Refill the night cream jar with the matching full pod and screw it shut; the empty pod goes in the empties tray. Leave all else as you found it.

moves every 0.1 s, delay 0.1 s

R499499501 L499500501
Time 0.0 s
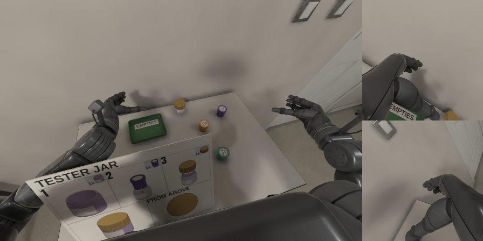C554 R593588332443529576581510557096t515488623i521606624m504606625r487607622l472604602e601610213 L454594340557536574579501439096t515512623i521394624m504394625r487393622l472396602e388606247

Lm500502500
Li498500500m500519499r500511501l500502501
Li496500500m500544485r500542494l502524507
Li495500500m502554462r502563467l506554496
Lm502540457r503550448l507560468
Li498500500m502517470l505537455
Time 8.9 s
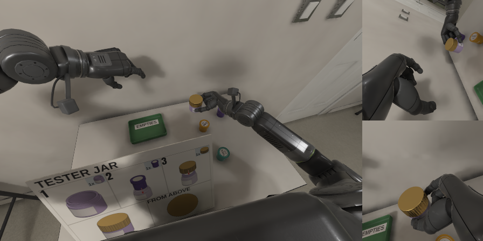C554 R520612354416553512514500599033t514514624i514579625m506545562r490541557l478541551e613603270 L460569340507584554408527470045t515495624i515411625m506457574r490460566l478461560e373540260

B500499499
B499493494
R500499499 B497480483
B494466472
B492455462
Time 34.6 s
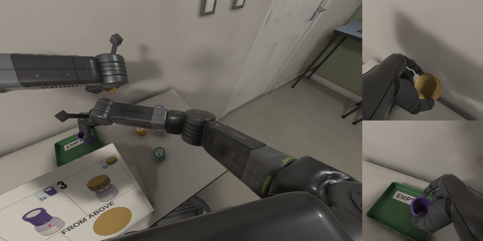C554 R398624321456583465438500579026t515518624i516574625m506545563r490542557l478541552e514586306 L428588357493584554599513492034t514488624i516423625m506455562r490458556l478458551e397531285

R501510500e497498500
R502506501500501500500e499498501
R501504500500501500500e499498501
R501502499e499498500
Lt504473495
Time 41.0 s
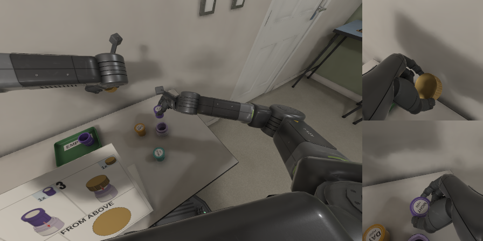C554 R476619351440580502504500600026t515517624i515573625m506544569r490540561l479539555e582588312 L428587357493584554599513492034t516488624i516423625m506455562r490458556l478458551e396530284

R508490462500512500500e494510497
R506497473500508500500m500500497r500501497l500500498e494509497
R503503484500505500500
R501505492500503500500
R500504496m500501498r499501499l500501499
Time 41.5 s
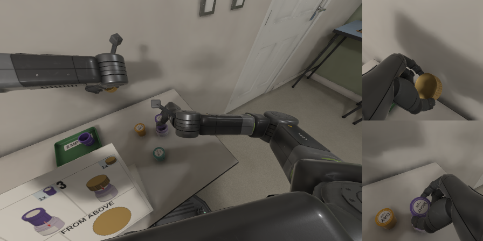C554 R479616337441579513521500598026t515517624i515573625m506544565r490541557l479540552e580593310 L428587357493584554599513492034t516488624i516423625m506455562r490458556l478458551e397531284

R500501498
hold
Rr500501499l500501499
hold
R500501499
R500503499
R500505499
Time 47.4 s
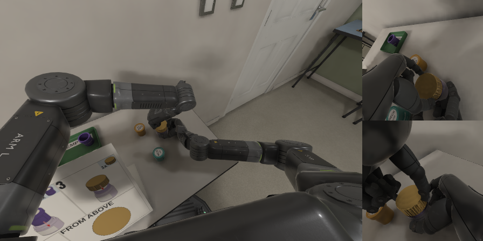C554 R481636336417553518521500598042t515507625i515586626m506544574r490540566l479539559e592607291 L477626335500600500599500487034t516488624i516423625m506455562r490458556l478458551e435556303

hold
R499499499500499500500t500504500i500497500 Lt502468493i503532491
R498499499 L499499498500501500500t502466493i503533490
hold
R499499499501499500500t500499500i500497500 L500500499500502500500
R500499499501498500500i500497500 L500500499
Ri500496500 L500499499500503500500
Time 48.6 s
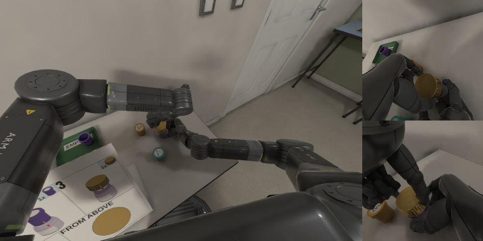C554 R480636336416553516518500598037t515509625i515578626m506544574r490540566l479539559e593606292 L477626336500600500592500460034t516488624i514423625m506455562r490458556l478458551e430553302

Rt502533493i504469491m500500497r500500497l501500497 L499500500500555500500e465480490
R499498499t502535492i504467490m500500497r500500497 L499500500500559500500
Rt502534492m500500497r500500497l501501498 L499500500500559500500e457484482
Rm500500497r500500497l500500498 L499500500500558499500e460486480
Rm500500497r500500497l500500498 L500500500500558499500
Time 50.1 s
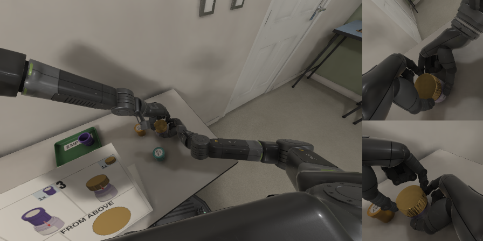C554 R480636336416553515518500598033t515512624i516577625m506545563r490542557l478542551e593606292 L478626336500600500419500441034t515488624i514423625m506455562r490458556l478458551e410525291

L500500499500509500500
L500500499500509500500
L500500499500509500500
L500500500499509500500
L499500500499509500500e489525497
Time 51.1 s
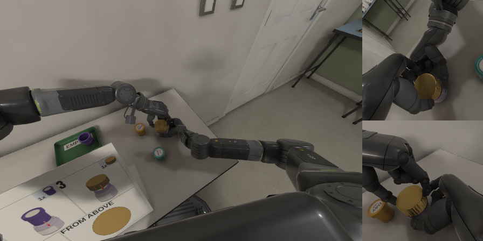C554 R481636336417553515518500598033t515512624i516577625m506545563r490542556l478542551e593606292 L479626336500600500401500487034t514488624i514423625m506455562r490458556l478458551e397556289

L501500499499556500500
L501500499499559500500
L501500499500560500500e557501524
L500500498500560501500
L500500498500560501500
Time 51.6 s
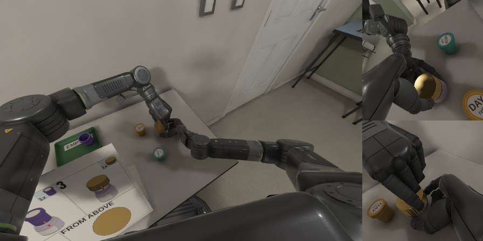C554 R480636336417553515518500598033t515513624i516577625m506545563r490542556l478542551e593606292 L478627336501600500426500568034t514488624i514423625m506455562r490458556l478458551e418565298

L500499499500559501500e553493511
Rt504533493r500501500 L500499499500556501500
L500499499500545501500
L499500499500531501500
L499500499500516501500
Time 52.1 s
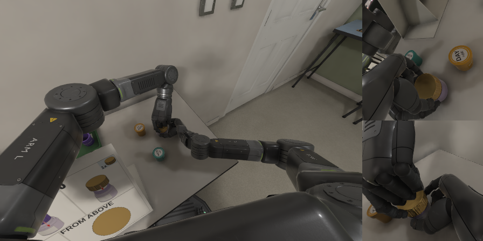C554 R480636336416553515518500598033t515512624i516577625m506545563r490543556l478542551e593606291 L478627335501600500526500596034t514488624i514423625m506455562r490458556l478458551e439562303

hold
hold
Lt501470494i505530492
L500499499500499501500t500486499i502514498
L500499499500498500500t500501500i499500500
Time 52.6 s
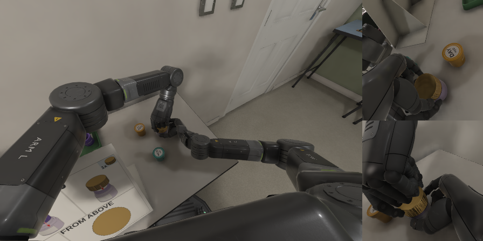C554 R480636336416553515518500598033t515512624i516577625m506545563r490543556l478542551e593606291 L478627335500600499540500592034t514488624i515423625m506455562r490458556l478458551e441562303

L500499499501498500500i498499500
L499500499t501502500i499499500
L498499500500497500500t500502500i499499500
L497498500500490500500t500504500i500498500
L498497499500481500500t500506500i500492500m500501505r500500503l501502502
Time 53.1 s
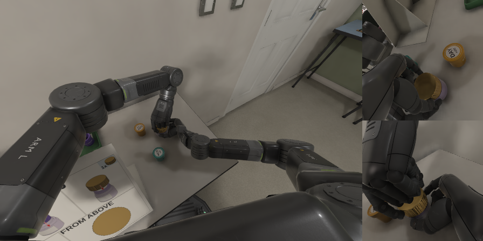C554 R480636336416553515518500598033t516512624i516577625m506545563r490543556l478542551e593606292 L478627335500600500537500593038t514490624i514419625m506455562r490458556l478458551e441562303

L499497499500470500500t501504500i501492500m500502507r500501504l500501503
L499497499500459500500t501501500i501496500m500502507r500500505l501502505
L499498499500450500500m500500506r500500504l500501503e463505493
L499498498500444500500m500500505r500500503
L499498498501442500500i500501500r500500502l500500502
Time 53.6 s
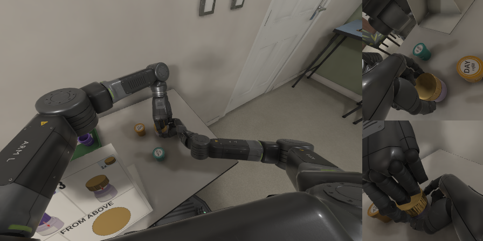C554 R480636336416553515518500598033t516512625i516577625m506545563r490543556l478542551e593606291 L478626335500600500477500597045t515495624i515412625m506457571r490458562l478460556e431565301

L499499498501442499500r500500502e443504480
L499499499500442499500
L499498499500443499500l501500502
L500499498501446499500r500501501e458490477
L500499498501452499500e468479482
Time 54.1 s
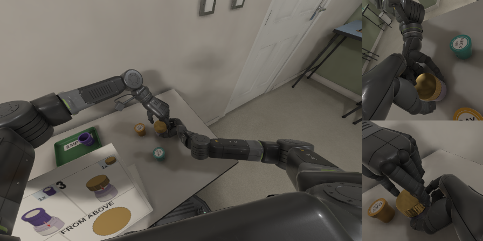C554 R480636336416553515518500598033t516512625i516577625m506545563r490543556l478542551e593606292 L478626336499600499408499539044t515494624i515413625m506457574r490458564l478460558e404566291

L500498499501458499500r500501501
L501498499501463499500r500501501
L501499498500467500500
L500499498500468500500e495493497
L500499498500467500500
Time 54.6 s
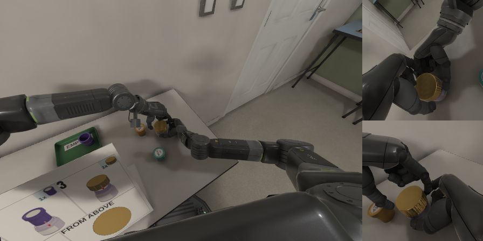C554 R480636336416553515518500598033t516512625i516577625m506545563r490543556l478542551e593606292 L478626336499600500410499456044t515494624i515413625m506457574r490460566l479460559e393556286

L500499498500465500500
L501498500501465500500
L501499500501461500500
L500499500500452500500
L500499500500444500500
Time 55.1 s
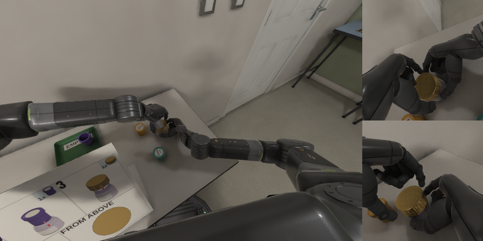C554 R480636336416553515518500598033t516512625i516577625m506545563r490543556l478542551e593606292 L478626335500600500447500415044t515494624i515413625m506457574r490460566l479460559e394560286

L501499500501441501500e542518523
L501499499501440501500
L501499499500441501500e550515520
L500501498499441501500e551499521
L500501498499441501500e551478521
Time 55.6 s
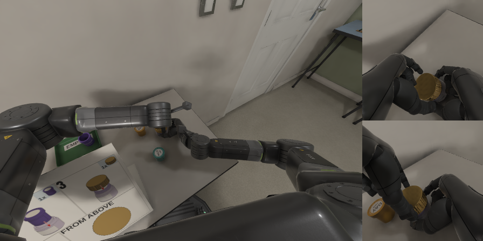C554 R480636336416553515518500598033t516512625i516577625m506545563r490543556l478542551e593606292 L478626336501600500553500415044t515494624i515413625m506457574r490460566l479460559e414571295

L499500498499445502500e545470517
L499499499499456501500e535476511
L499500499500470501500e523486506
L499500498500486500500
L499499498
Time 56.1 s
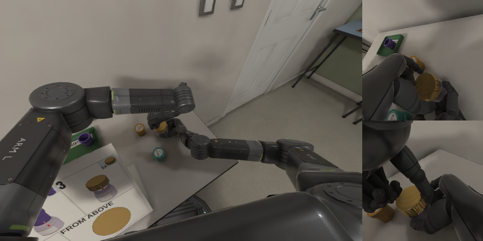C554 R480636336416553515518500598033t516512625i516577625m506545563r490543556l478542551e593606291 L477627336500600501599500484044t515494624i515413625m506457574r490460566l479460559e433561302

hold
hold
Lt500496500i500504500e502495501
L499499500500501500500i500505500
Rt504534492 Lt500496500i500505500e502491501
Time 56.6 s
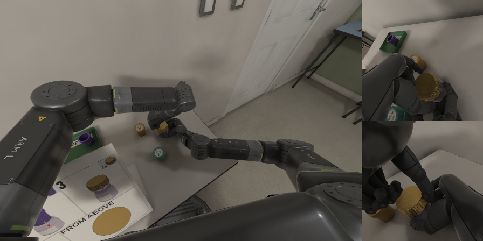C554 R480636336416553515518500598033t516512625i516577625m506545563r490543556l478542551e593606292 L477627335500600500599500487043t515494624i515414625m506457574r490460566l479460559e434560303

L498499499500501500500t500496500i500505500
L499499499500501500500t500496500i500505500
L499499499500503500500t500496500i500505500
L500499499500510500500i500505500e497493500
L499499499500519500500t501484499i502516498m500500498r500500498l500500498
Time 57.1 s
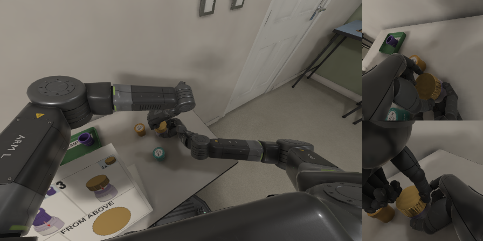C554 R480636336416553515518500598033t516512625i516576625m506545563r490543556l478542551e593606292 L477627336500600500599500484035t515489624i515420625m506457574r490460566l479460559e434557303

L499499499500531500500t501473495i503526494m500500497r500500497
L499499500500541500500t502470494i504529493m500500497r500500497l501500497
L499499500500549500500t502468493i504531492m500500497r500500497
L500499500500554499500m500500497r500500497l501499498
L500499499500557499500m500500497r500500497l500500498
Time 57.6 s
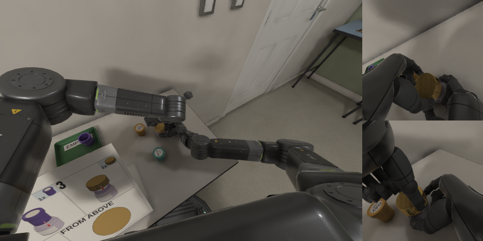C554 R480636336416553515518500598033t517512625i516577625m506545563r490543556l478542551e593606292 L477627336499600500579500438033t515487624i516422625m506457571r490460563l479460557e424551301

L500499499500557499500m500500497r500500497l500500498e459484483
L500500499500557500500
L501500498500558500500m500500497r500499497l500499498e464484480
L500500498500555499500e475480483
L500500498499551499500
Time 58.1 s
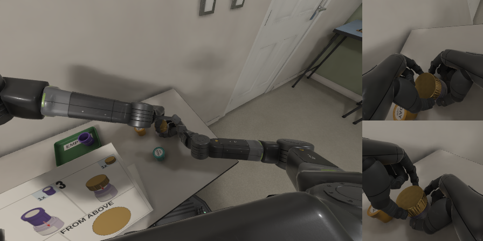C554 R481636336416553515518500598033t517512625i516576625m506545563r490543556l478542551e593606292 L478627336499600500477500403032t515487625i516422626m506457566r490460559l479460553e404543292

L500500499499538499500m500499498r500499499l500499498
L501499499500522499500e512475501
L501499499500513499500
L500500499499511500500t503469493m500499499r500499499
L500500497498510500500e522479504
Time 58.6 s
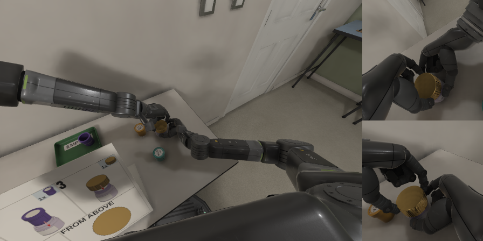C554 R480636336416553515518500598033t517512624i516576625m506545563r490543556l478542551e593606292 L478627336500600500426500433033t515487625i516422626m506456563r490459557l478458551e406530291

L500499499500510500500
L501500500501509500500
L500500500501510500500e468536495
L498499498500510500500
L497499498500510500500
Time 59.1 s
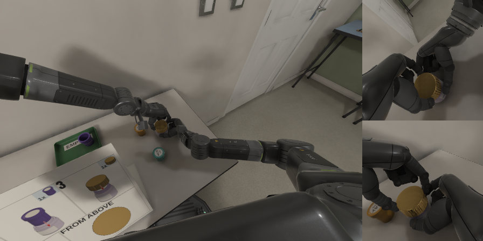C554 R480636336416553515518500598034t517512624i516576625m506545563r490543556l478542551e593606292 L478627336500600500415500447033t515487625i516422626m506455562r490458556l478458551e406530291

L500499499500510500500
L501500499500514500500e484538495
Rt502534492 L501500498500525500500e486552495
L499500498500533500500e495556497
L499500498500540500500e509550503
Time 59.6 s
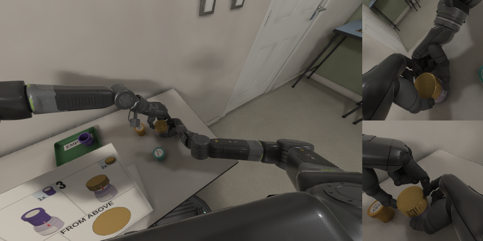C554 R480636336416553515518500598034t517512624i516576625m506545563r490543556l478542551e593606292 L478627336500600500406500466033t515487625i516422626m506455562r490458556l478458551e397549288

L499499499500547500500
L500500498499554500500t504469493r499499500
L500499498500558500500e549507525
L500499498500556500500
L499499498500550500500
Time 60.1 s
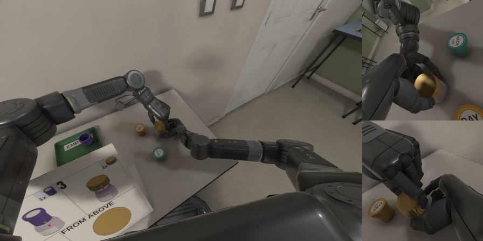C554 R480636336416553515518500598034t516512624i516576625m506545563r490543556l478542551e593606291 L478628336500600500416500555033t516487625i516422626m506455562r490457556l478458551e411566295

L499499498500540501500e540496513
L498499499500532501500
L498499499501526501500
L498499499501520501500
L498499499500515501500
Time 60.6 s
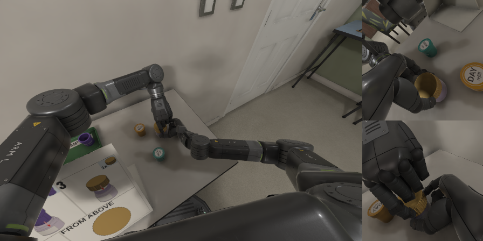C554 R480636336416553516518499598034t516512624i516576625m506545563r490543556l478542551e593606291 L478628335501600500472501596033t519487625i516422625m506455562r490457556l478458550e430565301

L499499499500510501500t498469493
L499499499501507501500
L498499499501505500500
L498499499500505500500
L499499499500505500500t496469493
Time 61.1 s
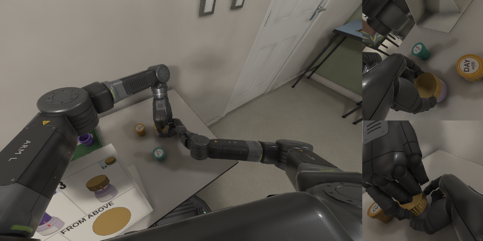C554 R480636336417553516518499598034t516512624i516576625m506545563r490543556l478542551e592607291 L478628335500600500489500599033t520487625i515422625m506455562r490457556l478458550e434564302

L499499499501505500500
L499499499501505500500
L499499499501506500500
L499499499501506500500
L499499499501506500500t496469493
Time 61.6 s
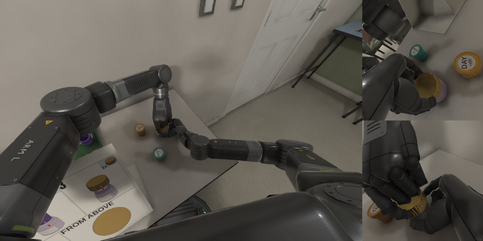C554 R480636336417553516519499598034t517512625i516576625m506545563r490543556l478542551e593607291 L478628335500600499496501600033t519487625i515422625m506455562r490457556l478458550e436564302

L499499499500506501500e504495500
L499499499500505501500t495469492
L499499499501505500500
L499498499501506500500
L499498498500506500500
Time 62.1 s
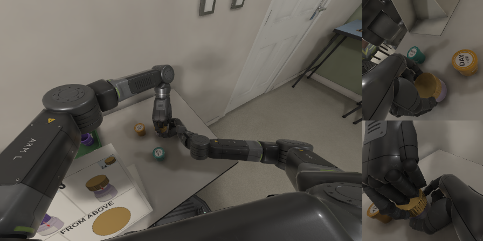C554 R480636336417553516519499598034t517512625i516576625m506545563r490543556l478542551e593606291 L478627335500600499506501600033t518487624i515422625m506455562r490457556l478458550e437563302

L499499498500506500500
R500499499500500500500 L499499499500499500500t494469493
hold
hold
Rt499535492i503468491
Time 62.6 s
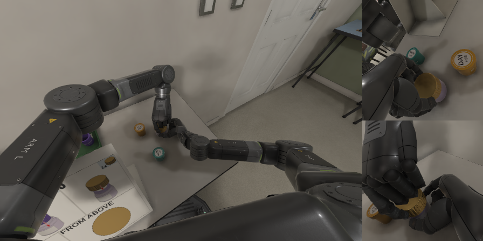C554 R480636336417553517520499598034t518511625i516575625m506545563r490543556l478542551e592607291 L477627335499600499507501600033t516487624i515422625m506455562r490457556l478458550e438563302

hold
L500498499501502500500
L500498499501505500500
L499498499501509500500
L499498499500511500500
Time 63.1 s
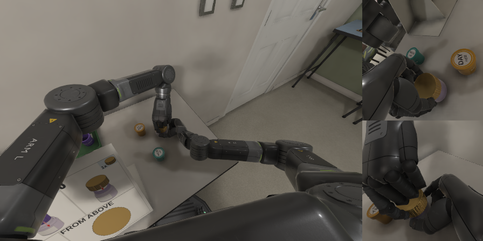C554 R480636336417553517520499598033t517511625i514575625m506545563r490543556l478542551e592607291 L478627335500600499510501600034t516487624i515422625m506455562r490457556l478458550e438563303

R499499499 L499498498500511500500
L499498498501508500500
R499499499500500500500t498535492 L499499499500498500500
Lt492468492i505531491
hold
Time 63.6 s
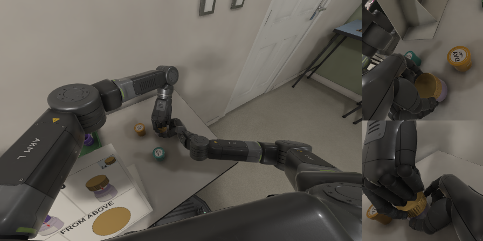C554 R480636336417553518521499598034t518511625i514575625m506545563r490543556l478542551e592607291 L477627335499600499521501598034t518487625i514423625m506455562r490457556l478458550e440563303

hold
hold
R500499499500498500500t497534492i506469491 Lt495478496i502522495
Rt496532493i505471492 Lt498493499i501507499
R499499499500497500500t496531493i505472492 L499498499501500500500t500501500i501499500
